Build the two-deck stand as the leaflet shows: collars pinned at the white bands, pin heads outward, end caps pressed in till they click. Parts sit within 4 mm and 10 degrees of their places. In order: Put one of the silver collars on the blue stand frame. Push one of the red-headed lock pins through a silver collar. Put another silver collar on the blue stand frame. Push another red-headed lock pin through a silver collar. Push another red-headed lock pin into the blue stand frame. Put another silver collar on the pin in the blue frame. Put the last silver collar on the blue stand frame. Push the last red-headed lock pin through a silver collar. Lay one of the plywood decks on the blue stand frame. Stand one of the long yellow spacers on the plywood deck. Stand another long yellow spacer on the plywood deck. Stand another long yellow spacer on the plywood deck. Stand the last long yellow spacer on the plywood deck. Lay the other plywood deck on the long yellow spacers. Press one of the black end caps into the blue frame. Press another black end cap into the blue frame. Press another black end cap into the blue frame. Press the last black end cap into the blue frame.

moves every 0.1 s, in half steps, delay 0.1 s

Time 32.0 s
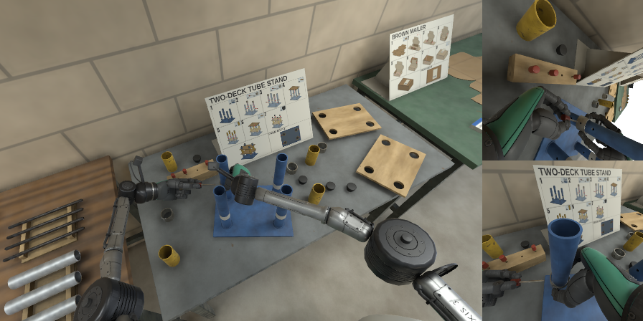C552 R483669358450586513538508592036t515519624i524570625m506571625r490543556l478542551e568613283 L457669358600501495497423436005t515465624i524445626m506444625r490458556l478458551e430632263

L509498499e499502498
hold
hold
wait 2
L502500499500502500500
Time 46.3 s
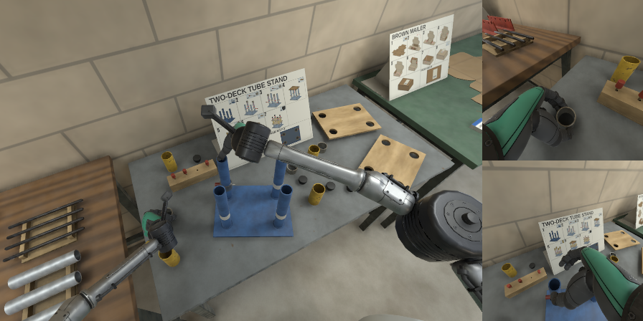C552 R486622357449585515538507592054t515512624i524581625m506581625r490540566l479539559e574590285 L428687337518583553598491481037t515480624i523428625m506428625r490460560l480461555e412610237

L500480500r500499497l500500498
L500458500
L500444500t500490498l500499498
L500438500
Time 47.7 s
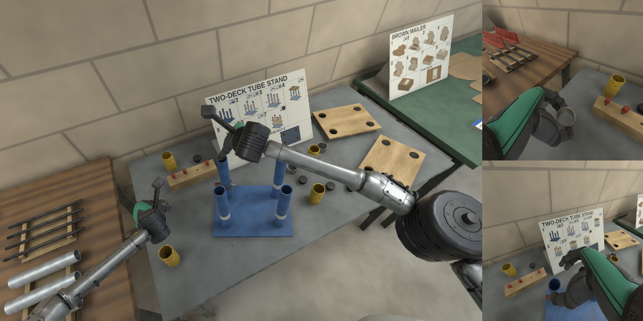C552 R486622357449585515538507592054t515512624i524581625m506581625r490540566l479539559e574590285 L428670337518583553598491481036t515480624i523428625m506428625r490457556l478458551e411599234

Rt500482500i494519500m499468471
Rt500480498i494518498m500469458
Rt500486497i494511497m501484465
Ri497505498m501495480
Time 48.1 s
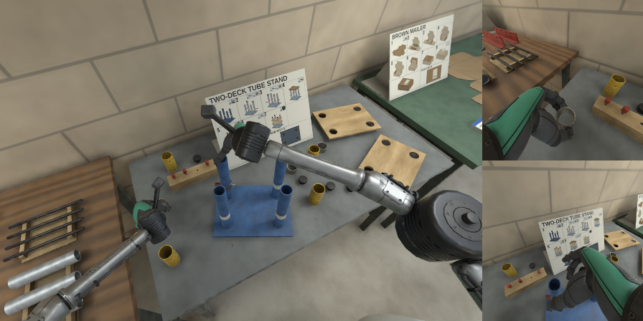C552 R486622357449585515538507592063t515498625i519598626m505554604r490540566l479539559e574590285 L428670337518583553598490481036t515480624i523428625m506428625r490457556l478458551e411599234

Rm501499492
hold
hold
hold
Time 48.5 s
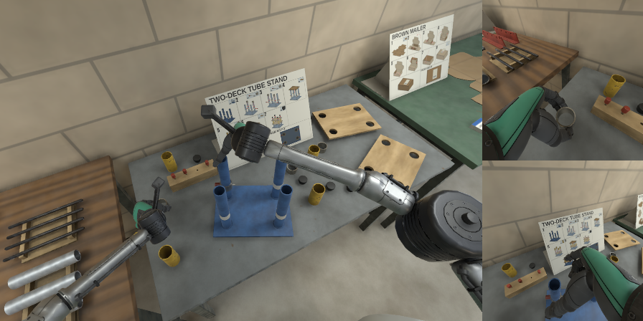C552 R486622357449585515538507592071t515488623i515605624m506544575r490540566l479539559e574590285 L428670337518583553598490481036t515480624i523428625m506428625r490457556l478458551e411599234

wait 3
R504498499500498497500t500502501i500499500 L500496500
R521494502501494487500t500513502i500494502 L500478500
R543488506500492473500t500518502i500489501 L500454500t502485497
R569482507500486458500i500489500 L500428500
R586478507500480446500t500511500i500491499 L500410500
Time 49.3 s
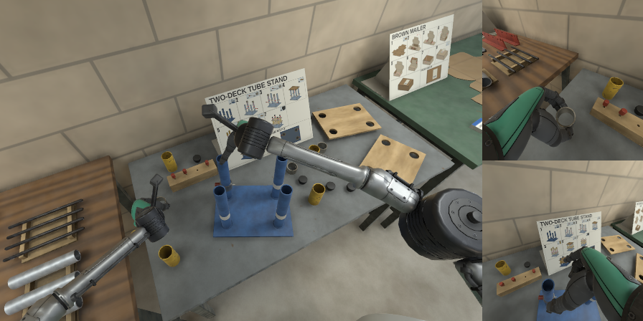C552 R491621358457589513535504593056t515499625i515597626m507543575r490540566l479539559e576588285 L428665337518583553598490481036t515480624i523428625m506428625r490457556l478458551e411597233

R597478509500478438500t500511500i500491500 L500396500
R597478509500480438500t500512500i499488500 L500390500e502478482
R597480509500480438500t500511500i500488500 L500396500
R596480507500478436500t500509500i500489500 L501410502
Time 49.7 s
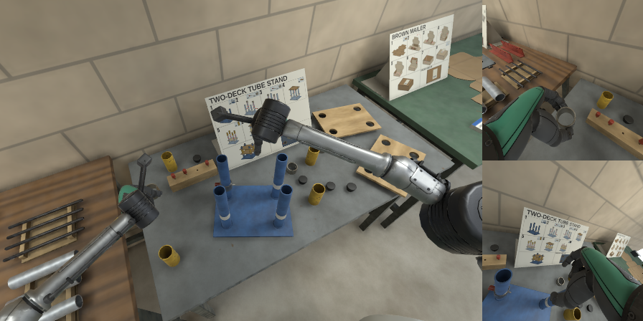C552 R513617359497600508520492598034t515514625i515583626m507543575r490540566l479539559e580581284 L428644337518583553598491481036t515480624i523428625m506428625r490457556l478458551e411590229

R599482508500478436500t500498500i500498500e531490502 L500432500
R599482508499478437500t501503499i501493499m500500499r500500499l500500499e538494502 L501450502
R600486509499478437500t500501500i500497500r499500500l500500501e540488501 L501474502
R599484508500480438500t500505500i500495500r499500500l500500501
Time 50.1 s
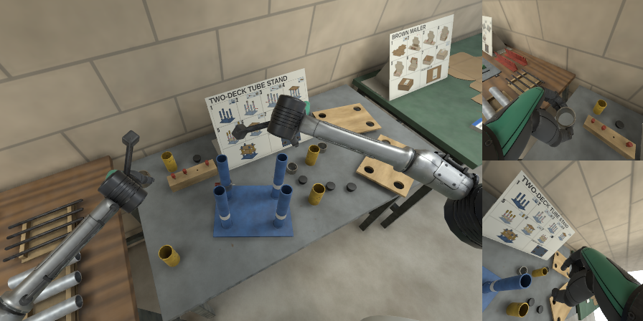C552 R536613360541590511498489599025t515519625i515574625m507543574r490540566l479539559e587577284 L428628337518583553598491481036t515480624i523428625m506428625r490457556l478458551e411589228

R597484504501480440500t500503500i500498500r500500501l501500500
R591488503499480444500t501509498i501491498m500500498r501500498l500500498
R572490505500486456500t500502500i500498500m499500501r501500500l500500499 L502498499
R550494504501490470500t500499500i500501500l500500501
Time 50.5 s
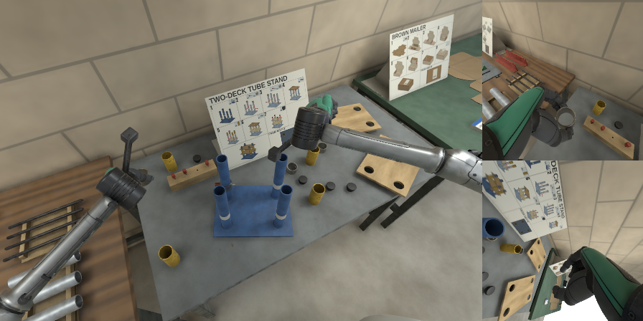C552 R558609362574564520478495597015t515525624i516568625m507543573r490540566l479539559e598572282 L428627337518583553598491481036t515480624i523428625m506428625r490457556l478458551e411589228

R526498501498494484500i499504501
R507498500
hold
hold
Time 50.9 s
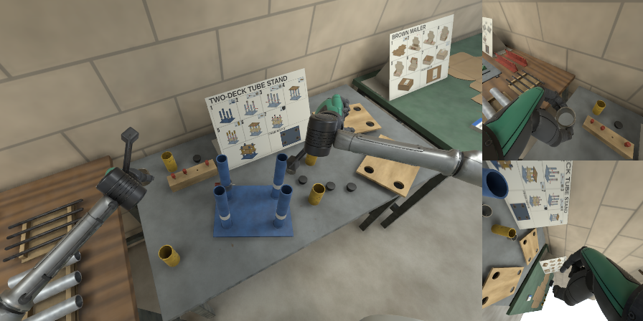C552 R565608362582553523473500596017t515524624i515569625m506543575r491540566l479539560e602570281 L428627337518583553598491481036t515480624i523428625m506428625r490457556l478458551e411589228

hold
B500500501
B501504508
B503510521
